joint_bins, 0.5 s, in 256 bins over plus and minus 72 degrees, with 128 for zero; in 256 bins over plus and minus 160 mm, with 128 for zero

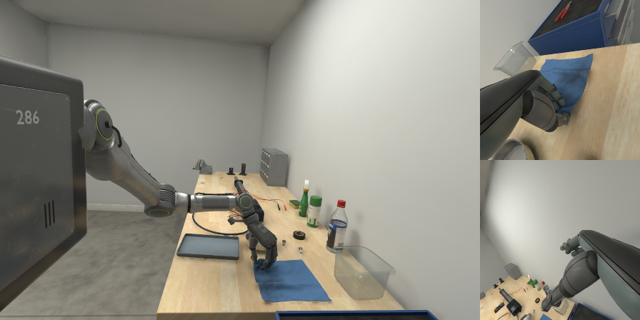R joints 85 30 79 75 -81 52, 718 -56 813, -8 88 -47, 93 23 29, 114, tips 18 -13 147, 25 124 148, 5 125 149, -15 125 145, -33 123 122. L joints 11 48 74 77 -66 -55, 576 568 18, 0 0 -100, -77 64 0, 15, tips 18 -38 148, 25 -71 150, 5 -70 149, -15 -71 145, -33 -72 130. Torso joints 913. Camera 372 -270 575, 11 98 -17, 99 -9 8

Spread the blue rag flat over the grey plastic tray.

128 128 128 128 128 128 255 128 128 128 128 128 128 128 128 128 128 128 128 128 128 128 128 128 128 128 128 128 1 128 122 128 128 136 127 128 134 128 128 135 128 128 136 128 128
